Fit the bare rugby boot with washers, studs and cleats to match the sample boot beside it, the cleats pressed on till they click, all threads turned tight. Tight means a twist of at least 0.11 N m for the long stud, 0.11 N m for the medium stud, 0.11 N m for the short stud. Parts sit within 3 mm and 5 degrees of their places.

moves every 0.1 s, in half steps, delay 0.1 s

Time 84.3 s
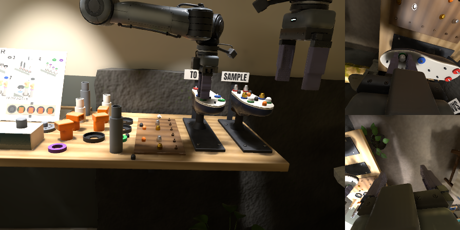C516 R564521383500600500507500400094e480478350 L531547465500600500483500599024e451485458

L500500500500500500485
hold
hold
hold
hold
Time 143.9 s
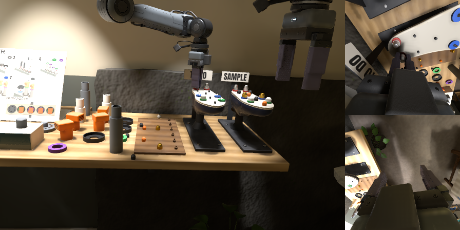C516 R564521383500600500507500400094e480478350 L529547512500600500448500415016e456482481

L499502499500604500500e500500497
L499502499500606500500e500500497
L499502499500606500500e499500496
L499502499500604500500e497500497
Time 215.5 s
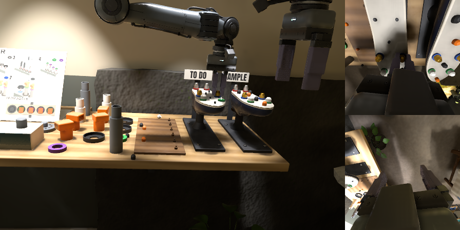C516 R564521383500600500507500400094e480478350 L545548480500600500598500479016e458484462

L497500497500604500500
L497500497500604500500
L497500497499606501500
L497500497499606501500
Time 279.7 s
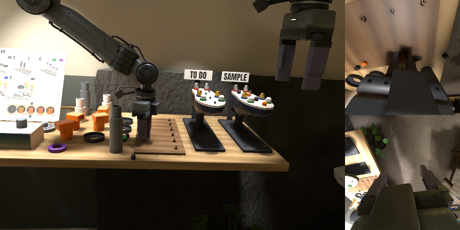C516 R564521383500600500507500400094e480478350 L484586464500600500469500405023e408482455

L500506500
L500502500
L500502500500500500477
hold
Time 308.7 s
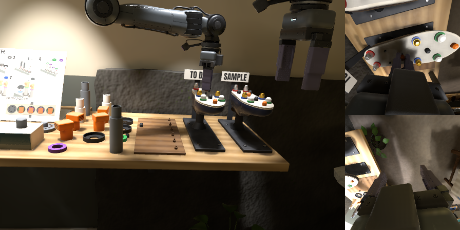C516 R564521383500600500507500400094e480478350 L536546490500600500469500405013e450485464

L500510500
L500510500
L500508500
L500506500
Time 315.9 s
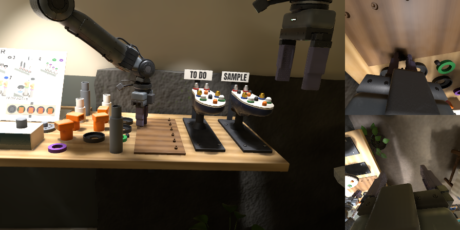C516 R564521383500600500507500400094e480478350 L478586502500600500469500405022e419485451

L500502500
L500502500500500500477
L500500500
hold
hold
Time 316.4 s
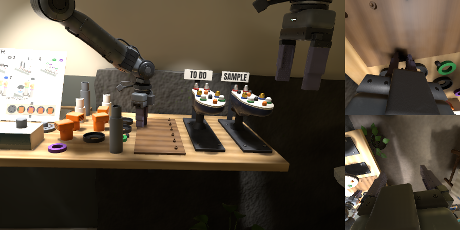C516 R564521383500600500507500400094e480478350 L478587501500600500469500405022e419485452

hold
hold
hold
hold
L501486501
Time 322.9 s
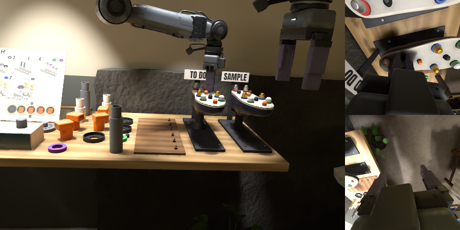C516 R564521383500600500507500400094e480478350 L541549502500600500469500405013e457484468

hold
hold
L500498500
L499486501
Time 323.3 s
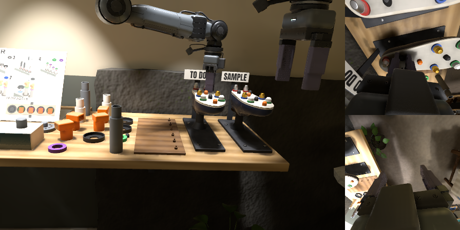C516 R564521383500600500507500400094e480478350 L541549502500600500469500405020e457484468

L496474499500498500500
L479464493500492500500
L460464486500484500500
L434484478500470500500
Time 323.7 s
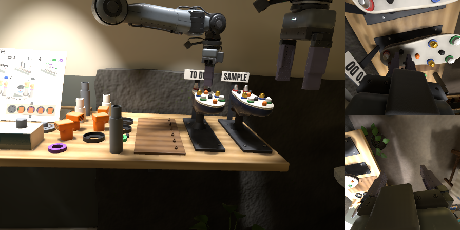C516 R564521383500600500507500400094e480478350 L538542501501600500473500404020e455484467

L422506473499460501500
L446512480499472501500
hold
Le503500494
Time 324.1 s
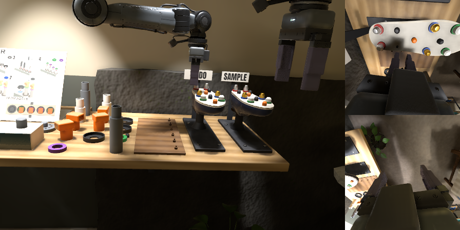C516 R563521383500600500507500400094e480478350 L525543497500600500494500400020e442487462

hold
L497500500e509498494
Le514498494
hold
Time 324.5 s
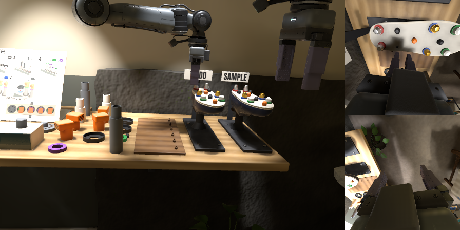C516 R564521383500600500507500400094e480478350 L525542497500600500494500400020e443486461

Le516500499
hold
Le518498502
L494504497500496500500
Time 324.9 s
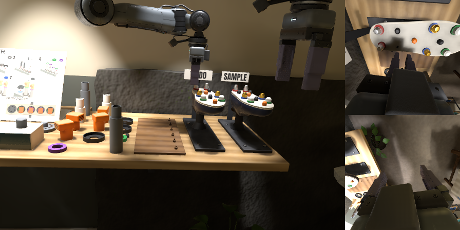C516 R564521383500600500507500400094e480478350 L525542497500600500494500400020e445486461

L463518489500476500500e473504490
L429534477500454500500
L417542473500442500500
L420544473499438501500
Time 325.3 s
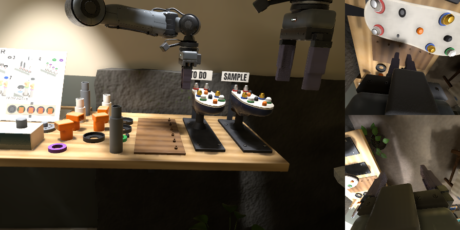C516 R564521383500600500507500400094e480478350 L515547494500600500519500402020e439487459

L422546473499436501500
L422546473500436500500
L421546474500438500500
L422548473500438500500
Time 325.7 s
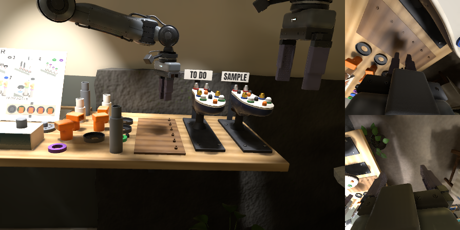C516 R564521383500600500507500400094e480478350 L498558488500600500563500422020e419485456

L422548473500440500500
L420548473500444500500
L424550474500448500500
L431552476500454500500
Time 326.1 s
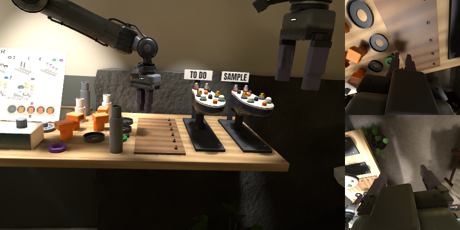C516 R564521383500600500507500400094e480478350 L480568482500600500591500458020e404480452

L446548480501466499500
L462544487501476499500
L480534494500486500500
L496520499
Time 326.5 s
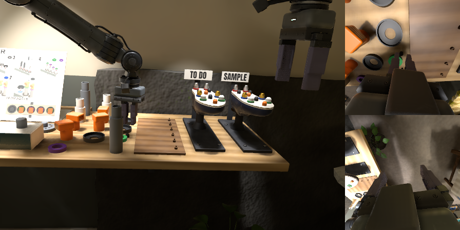C516 R564521383500600500507500400094e480478350 L469579478500600500598500481020e398477447

L503510500
hold
hold
hold
hold
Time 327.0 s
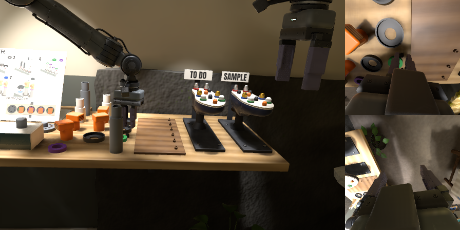C516 R564521383500600500507500400094e480478350 L469581478500600500598500482020e399477447

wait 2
L500508500
L500518500
L500524500
L500526500
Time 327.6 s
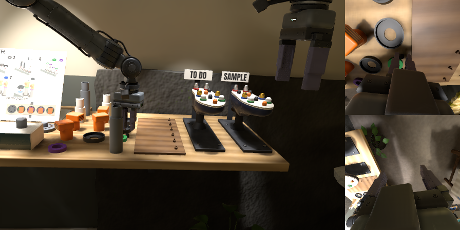C516 R564521383500600500507500400094e480478350 L469583478500600500598500482020e400478448

L500522500
L500516500
L500512500
hold
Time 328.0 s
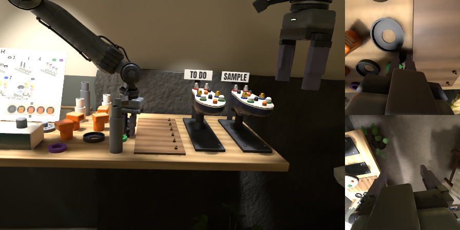C516 R564521383500600500507500400094e480478350 L469588478500600500598500482020e402479449

L500502500
L500502500500500500480
hold
hold
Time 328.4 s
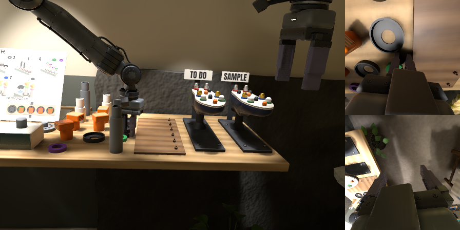C516 R564521383500600500507500400094e480478350 L469589478500600500598500482020e403479449

hold
hold
hold
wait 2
L500486500
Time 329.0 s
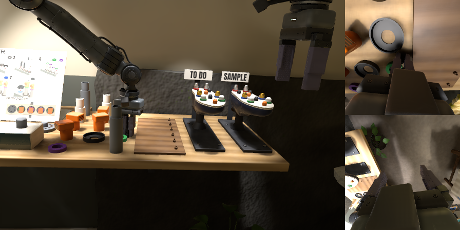C516 R564521383500600500507500400094e480478350 L469589478500600500598500482013e403479449

L506472503
L524456510500506500500
L547444519500514500500
L565438526500520500500
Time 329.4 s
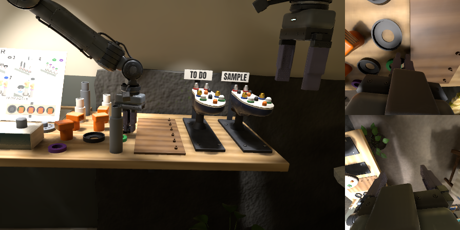C516 R564521383500600500507500400094e480478350 L471583479500600500598500480013e402479449

L573440529500526500500
L578444530500532500500
L579446531500534500500
L579446531500534500500
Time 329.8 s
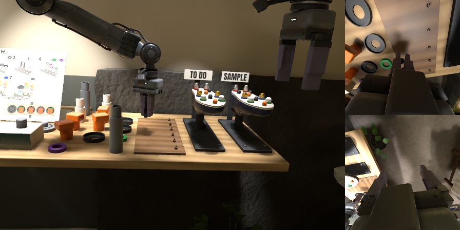C516 R564521383500600500507500400094e480478350 L487570485500600500592500461013e409482453

L579446531500536500500
L579446531500536500500
L579448531499536501500
L579448531499536501500
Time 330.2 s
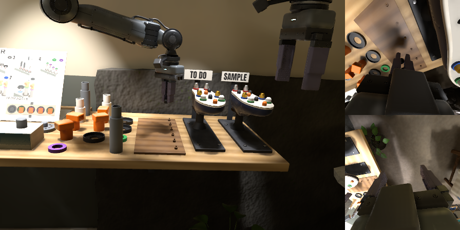C516 R564521383500600500507500400094e480478350 L505557492500600500578500437013e424486457

L579446531500532500500
L576450529501528499500
L569458527500524500500
L556468523500518500500
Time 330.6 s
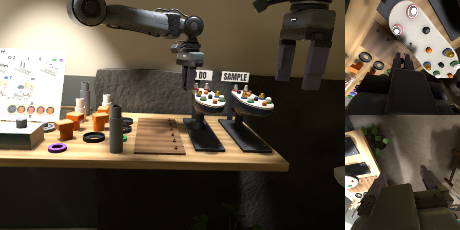C516 R564521383500600500507500400094e480478350 L522546499500600500560500420013e442487461

L542480517500512500500
L524496510
L511506503500502500500
hold
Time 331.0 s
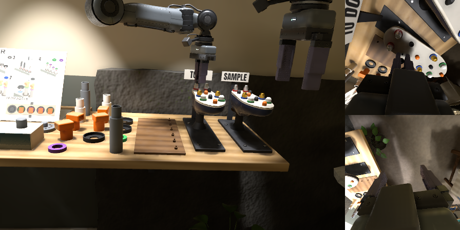C516 R564521383500600500507500400094e480478350 L532541503500600500552500414013e452485465

L500502500
hold
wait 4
L500502500
L500506500501500499500
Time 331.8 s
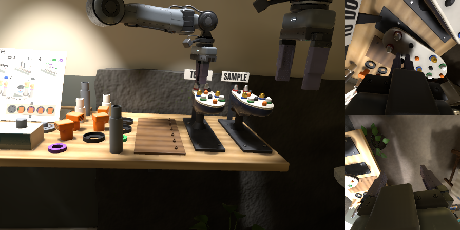C516 R564521383500600500507500400094e480478350 L532542503500600500551500414013e452485465

L500510500
L500510500
L500510500
L500510500
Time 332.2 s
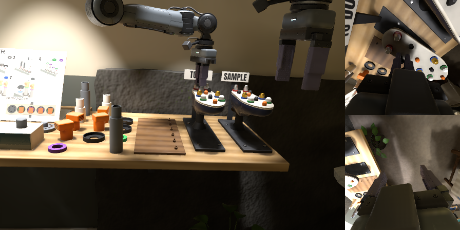C516 R564521383500600500507500400094e480478350 L532544502500600500551500414013e451485466

L500510500
L500508500
L500508500
L500510500
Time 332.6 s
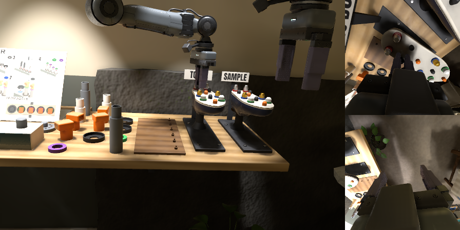C516 R564521383500600500507500400094e480478350 L532546503500600500551500414013e451485467

L500510500
L500510500
hold
L500502500
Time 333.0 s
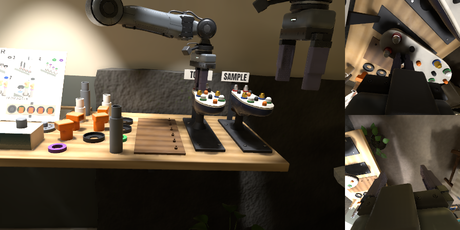C516 R564521383500600500507500400094e480478350 L532548502500600500551500414013e451485468

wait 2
L500504500
L500508500
L500512500
L499516499
L499520499
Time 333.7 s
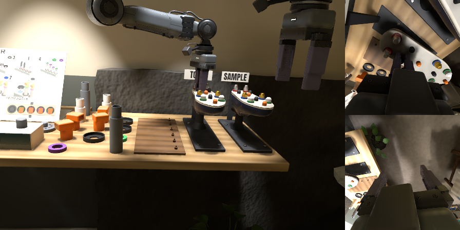C516 R564521383500600500507500400094e480478350 L532549503500600500551500414013e451485468

L499524499
hold
hold
hold
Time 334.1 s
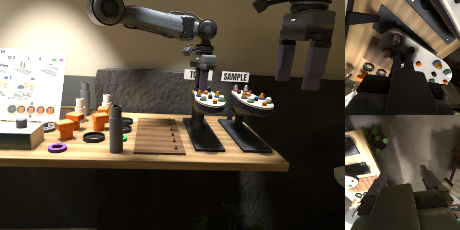C516 R564521383500600500507500400094e480478350 L532549503499600500551500414013e451485468

L500516500
L500510500
L500504500
L500500500
hold
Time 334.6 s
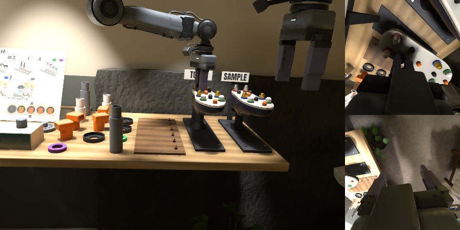C516 R564521383500600500507500400094e480479350 L532549503500600500551500414013e451485468

hold
hold
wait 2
L500498500
hold
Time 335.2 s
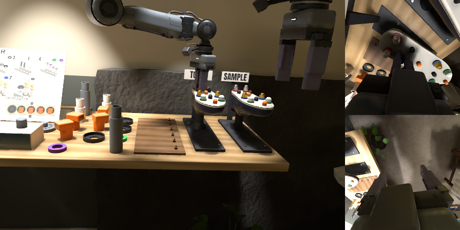C516 R564521383500600500507500400094e480478350 L532549503500600500551500414013e451485468

L500496500
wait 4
L500498500
L500500500500500500510
L500500500500500500507
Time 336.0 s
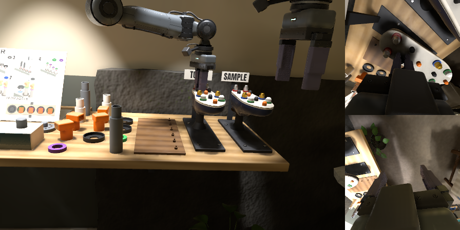C516 R564521383500600500507500400094e480478350 L532549502501600500551500414013e450485468

hold
hold
L500498500
L499488499
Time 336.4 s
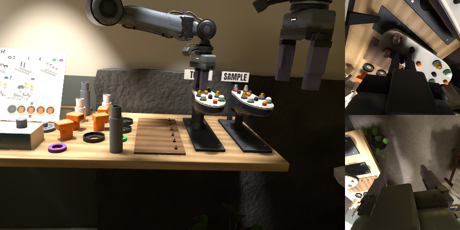C516 R564521383500600500507500400094e480478350 L532549503501600500551500414020e450485468

L496476496
L487464482
L476452465499500501540
L463450449499500501540e476504445
